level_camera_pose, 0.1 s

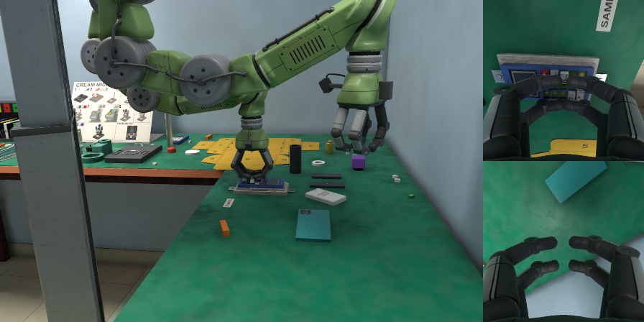R 216 198 736, 0 100 0, 70 0 72, 14, tips 18 -15 130, 18 15 130, -18 14 130, -18 -14 130. L 22 363 1103, 1 100 3, -99 0 16, 5, tips 18 11 131, 18 -10 131, -18 -6 130, -18 7 130. Base. Camera 398, -1 27 96, 100 3 0
R554550434500600500570500572014t500500500i500500500m500500500r500500500 L506591526501600503401500516005t500500500i500500500m500500500r500500500 B500500500

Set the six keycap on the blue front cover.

Rt500499500 L505592526501600503401500517000t500496498i500506497m500504498r500496498
